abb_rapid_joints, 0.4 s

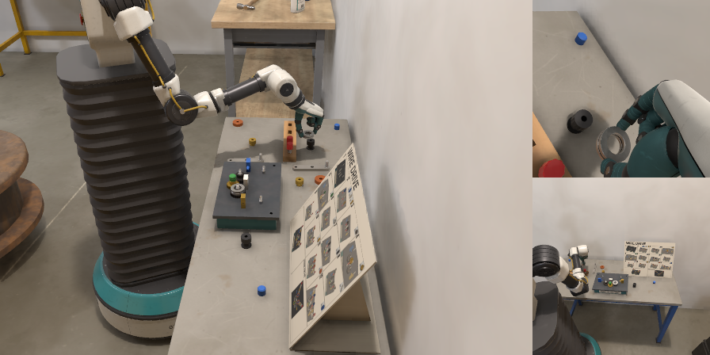R joints 15 13 92 16 -69 -5, 525 -302 890, 1 -1 -100, 100 9 1, 21, tips 15 22 124, 15 71 125, 6 44 65, -10 41 58, -22 41 53. Torso joints 443. Base. Camera -88 -1604 1696, 28 78 -57, 94 -34 0
MoveAbsJ [14.6,13.1,91.9,16.1,-68.8,-5.3], vmax, fine, tool0;
g_MoveTo 20.5;
Set_thumb [15.2,21.6,124.4];
Set_index [15.0,70.7,125.4];
Set_middle [6.3,43.6,65.2];
Set_ring [-9.8,40.7,58.1];
Set_little [-21.5,40.7,52.9];
Set_torso [443.1];
Set_base [0.0,0.0,0.0];

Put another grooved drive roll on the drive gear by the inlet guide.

MoveAbsJ [7.1,16.4,109.5,23.8,-78.9,-8.3], vmax, fine, tool0;
g_MoveTo 5.4;
Set_thumb [16.1,34.9,122.1];
Set_index [17.0,58.3,123.0];
Set_middle [6.3,44.6,62.7];
Set_ring [-9.8,42.1,56.2];
Set_little [-21.7,42.1,50.9];
